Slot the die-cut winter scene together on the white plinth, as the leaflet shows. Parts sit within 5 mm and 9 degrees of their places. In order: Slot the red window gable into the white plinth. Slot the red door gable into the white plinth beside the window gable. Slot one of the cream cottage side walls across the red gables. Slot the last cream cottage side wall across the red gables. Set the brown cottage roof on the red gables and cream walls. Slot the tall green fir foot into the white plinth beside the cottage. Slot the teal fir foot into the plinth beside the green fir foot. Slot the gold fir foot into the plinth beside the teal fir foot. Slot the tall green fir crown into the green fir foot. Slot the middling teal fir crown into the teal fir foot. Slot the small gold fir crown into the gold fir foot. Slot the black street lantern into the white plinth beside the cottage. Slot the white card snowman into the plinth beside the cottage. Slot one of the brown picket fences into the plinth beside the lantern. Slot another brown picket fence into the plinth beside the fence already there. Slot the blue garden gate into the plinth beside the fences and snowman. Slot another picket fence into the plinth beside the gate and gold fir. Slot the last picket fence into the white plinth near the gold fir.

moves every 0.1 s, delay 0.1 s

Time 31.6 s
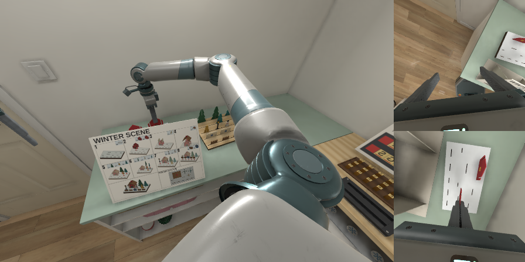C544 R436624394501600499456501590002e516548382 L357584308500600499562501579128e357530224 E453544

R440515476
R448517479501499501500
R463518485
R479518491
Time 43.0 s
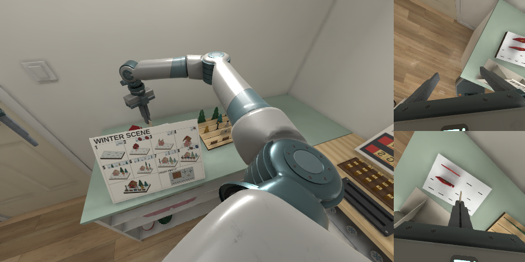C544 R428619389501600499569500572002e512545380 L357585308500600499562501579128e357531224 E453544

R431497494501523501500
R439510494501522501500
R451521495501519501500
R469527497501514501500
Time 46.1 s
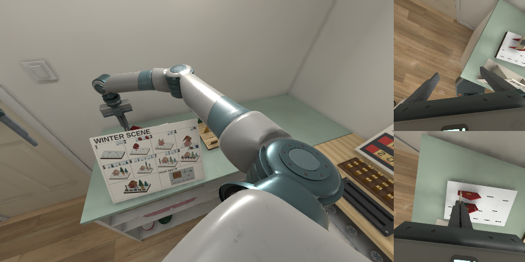C544 R402633387500600500590500545002e486555371 L357585308500600499562500579128e357530224 E453544

R501518499
R501514499
R501508499
hold
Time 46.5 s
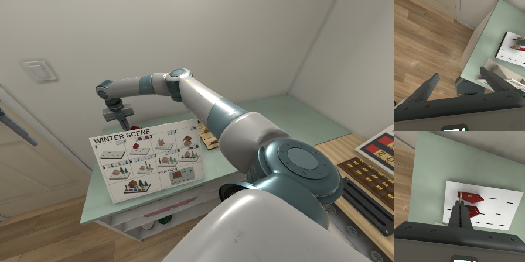C544 R402639387500600500590500544002e486557370 L357584308500600499562500579128e357530224 E453544

R502503499
hold
hold
R501498499
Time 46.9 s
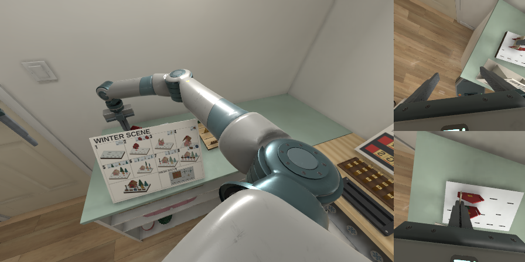C544 R402639387499600500590500545002e485558371 L357584308500600499562500579128e357530224 E453544

R502493499
R501492499
hold
hold
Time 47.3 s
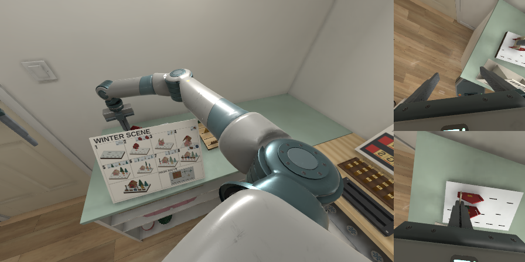C544 R402638387500600500590500544002e486557370 L357585308500600499562501579128e357530224 E453544

hold
hold
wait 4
R502501499
R502503499
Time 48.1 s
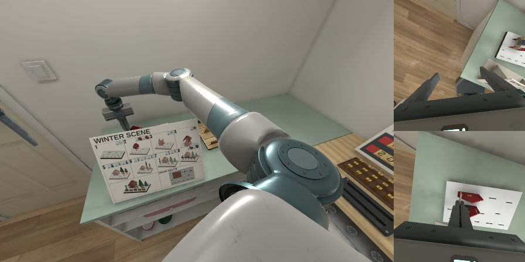C544 R402638387500600500590500544002e486557371 L357584308500600499562500579128e357530224 E453544

R502506499
R501507499
R501506499
hold
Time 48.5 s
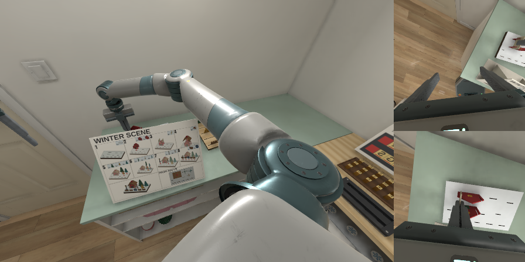C544 R402640387500600500590500544002e486558371 L357584308500600499562500579128e357530224 E453544

hold
hold
hold
R501503500
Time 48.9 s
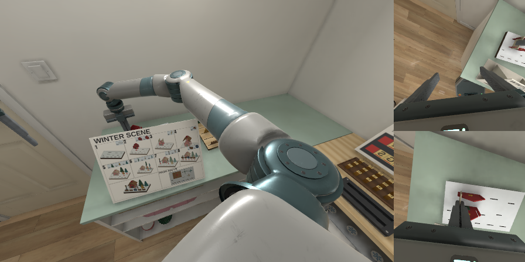C544 R403640387500600500590500544002e486558371 L357584308500600499562500579128e357530224 E453544

R501506500
R501510500
R500510499
R500509499
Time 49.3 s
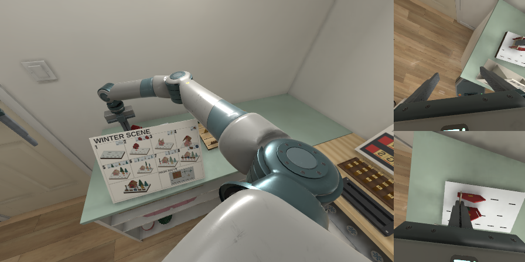C544 R403643387500600500590500544002e485560370 L357584308500600499562500579128e357530224 E453544

R500507499500500500520
hold
R501501499
hold
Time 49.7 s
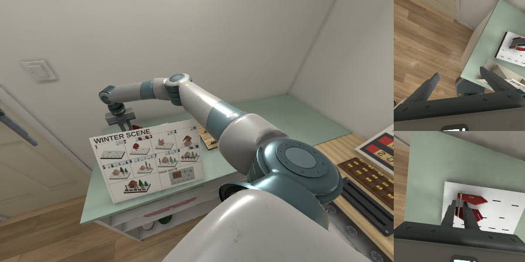C544 R402645387500600500590500544022e485561370 L357584308500600499562500579128e357530224 E453544

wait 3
R501498499
R501495499
R501486499e496492498
R502475499501499500500
R504459500501496500500
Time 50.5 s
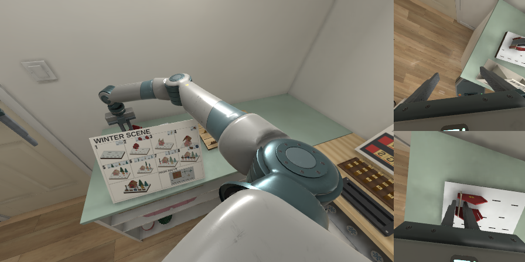C544 R402644387500600500590500544022e485560370 L357585308500600499562500579128e357530224 E453544

R508449500500493500500
R521447503500489500500
R536453506500485500500e533475516
R552467509500483500500e549479520
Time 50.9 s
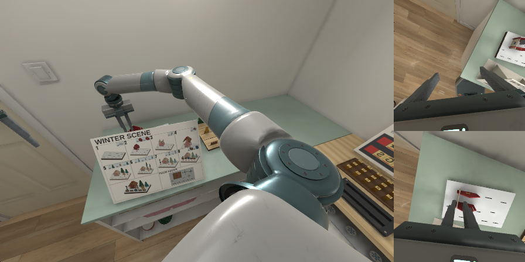C544 R406629388500600500585500552022e493552374 L357586308500600499562500579128e357531224 E453544

R562479510499482500500
R568491511499481499500
R569497510499481499500
R570502510499480499500
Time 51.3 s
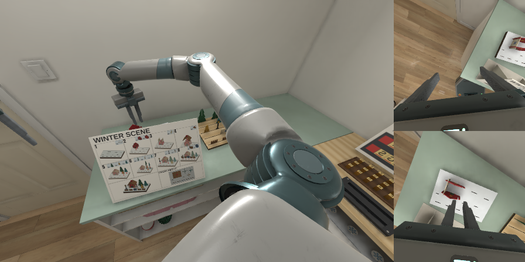C544 R425620391499600501573500569022e513546381 L357584308500600499562500579128e357530224 E453544

R569503510499481499500
R570503510500481499500e562503507
R569503509500481499500e564500503
R569503508500480500500
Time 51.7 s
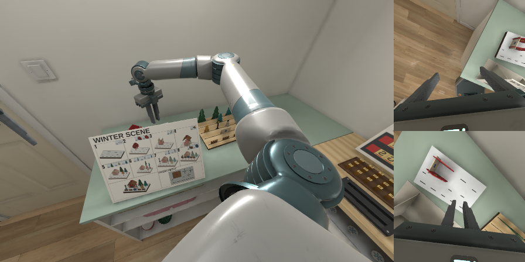C544 R448622395500600500556500583022e536547384 L357584308500600499562501579128e357530224 E453544

R569504507500480500500
R569503507500481499500
R569503507500481499500
R569503507499481499500
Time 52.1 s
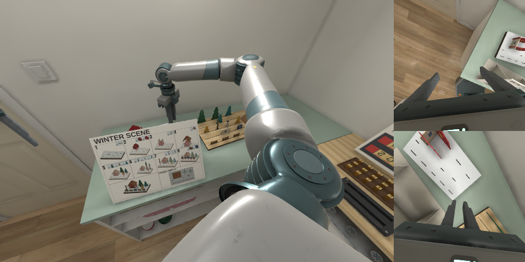C544 R471624398499600501535500594022e558549382 L357585308500600499562501579128e356531224 E453544

R569503507499481499500
R569503506500481499500
R569504505500481499500
R569504505500481500500
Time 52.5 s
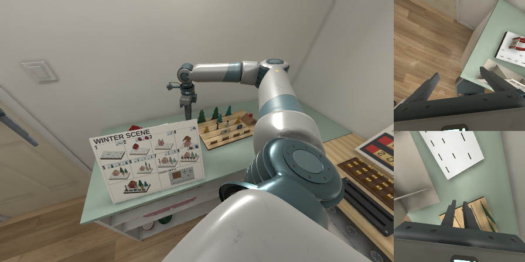C544 R494625401500600500514500599022e578552376 L357585308500600499562501579128e356531224 E453544

R569504505500481500500
R569504505500481500500
R569505504500481499500
R568507504500481499500
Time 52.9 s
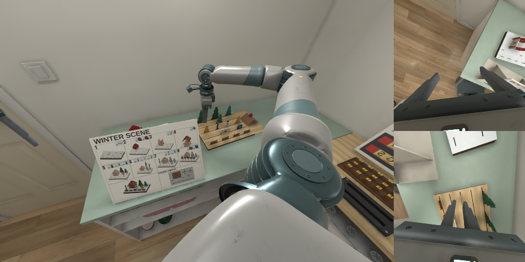C544 R516627403499600500492500600022e596554366 L357585308500600499562501579128e356531224 E453544

R567508503500481499500
R562510503500482499500
R555511502500484500500
R539513501501488500500e519504482
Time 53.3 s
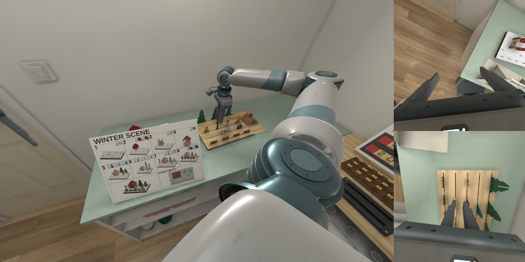C544 R538631404500600500471500596022e609555355 L356585308500600499562501579128e356531224 E453544

R524514500501493500500e511504488
R511510499e503503496
Re500501499
hold
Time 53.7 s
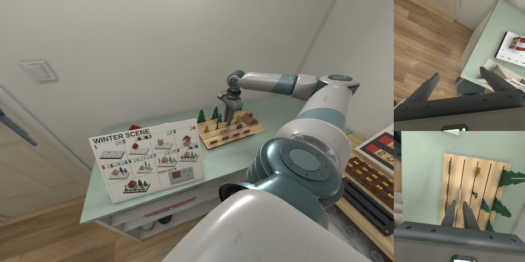C544 R546634405499600500463500593022e613556352 L356584308500600499562501579128e356530224 E453544

hold
hold
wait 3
R499498499500499500500
hold
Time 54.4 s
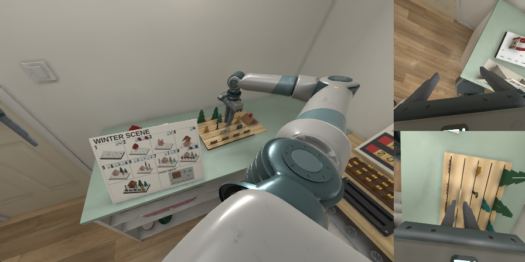C544 R546635405500600500463500593022e613556352 L356585308500600499562501579128e356531224 E453544

hold
hold
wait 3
R500510498
R499522498
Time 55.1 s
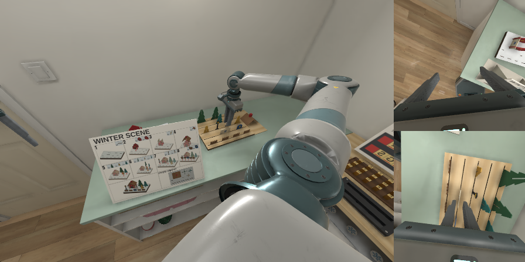C544 R546635405500600500462500592022e613556352 L356585308500600499562501579128e356531224 E453544

R500534498
R499538499500501500500
R500532498
R500521498
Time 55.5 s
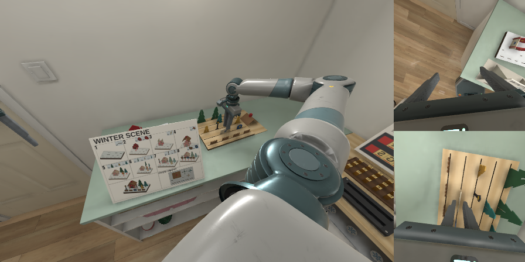C544 R546646405500600500462500593022e611556354 L356585308500600499562501579128e356531224 E453544

R500510499
hold
R500500499
R500499499500500500478
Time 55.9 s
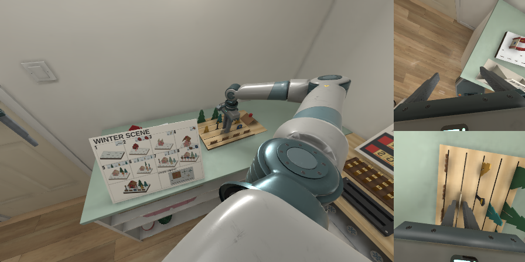C544 R546650405500600500463500593022e610556355 L356585308500600499562501579128e356531224 E453544

hold
hold
hold
hold
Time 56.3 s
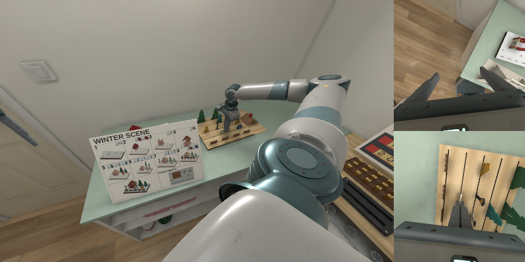C544 R546650405500600500463500593002e610556355 L356585308500600499562501579128e356531224 E453544

hold
R500496499
R500486498501501500500
R497475498501503500500
R487462498501509500500
R474455496499514500500
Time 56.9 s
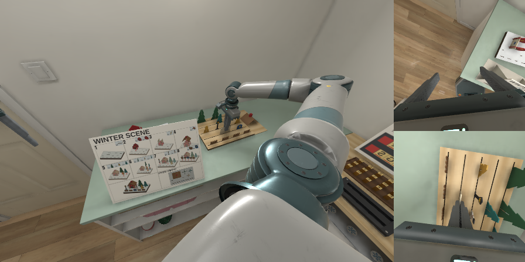C544 R545644404500600501466499594002e611556354 L356585308500600499562501579128e356531224 E453544

R458456495499518500500
R446463494499520500500
R438471494500521499500
R434477493500522500500e453493534 Le501500502
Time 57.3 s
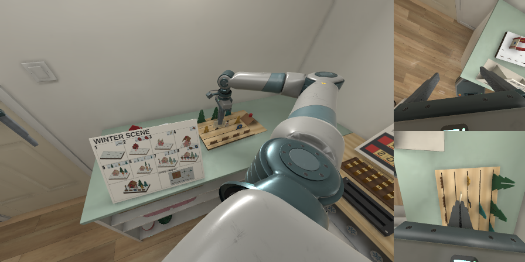C544 R529631403500600500487500599002e603555361 L356585308500600499562501579128e356531224 E453544

R432482493500522500500
R432485493500522500500
R431488493500521500500
R431491492500521501500
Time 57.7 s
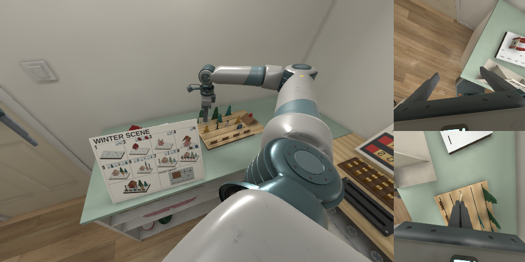C544 R506626402501600500513500599002e586552372 L356585308500600499562501579128e356530224 E453544

R430493492500521501500
R430493492500522501500e438493522
R430492493500522500500e433492520
R430492493501522500500e433491516
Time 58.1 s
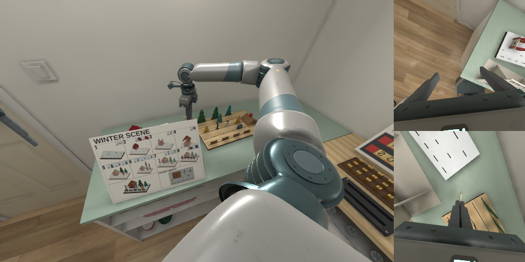C544 R483625400500600499537500593002e566550380 L357585308500600499562501579128e356530224 E453544

R430493492501521500500e431494513
R430494492501521501500e431495509
R430493492500521501500e432494505
R431495493500521501500
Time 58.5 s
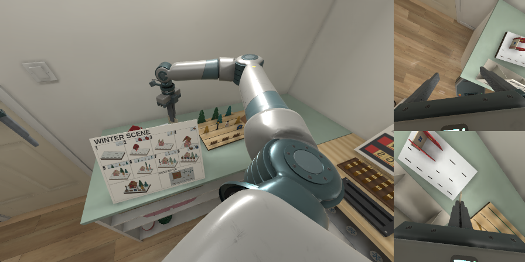C544 R460623398501600500558500581002e544547383 L357585308500600499562501579128e356530224 E453544

R430494493501521501500
R430496493501521501500
R430498492501522501500
R432501492501521501500
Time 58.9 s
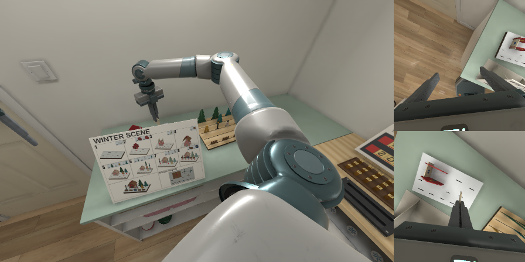C544 R437621396500600499577500564002e521546382 L357584308500600499562501579128e357530224 E453544

R438505493501519500500
R447509494501517500500
R464513496501512501500e459507487
R480515497501508501500e474509492
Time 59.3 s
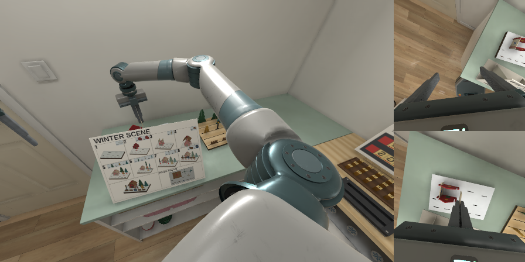C544 R418624394501600500588499548002e502548378 L357584308500600499562501579128e357530224 E453544

R493512499e487507496
hold
hold
hold
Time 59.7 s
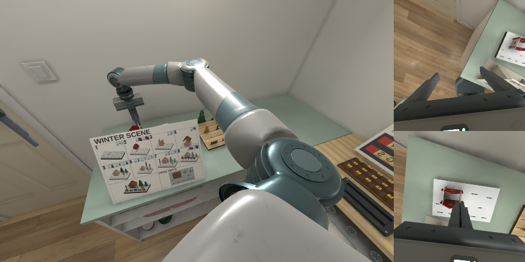C544 R416628394500600500590500544002e499550377 L357585308500600499562501579128e357530224 E453544

hold
hold
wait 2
R502499499
hold
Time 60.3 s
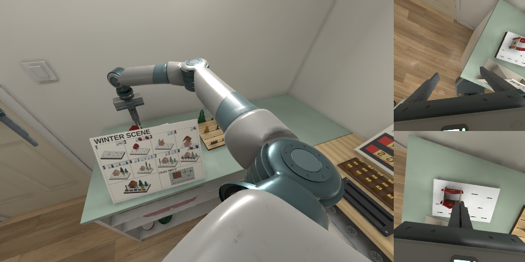C544 R416628394500600500589500545002e500550377 L357585308500600499562501579128e357530224 E453544

hold
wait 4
R501501498
R501504498
R501507499
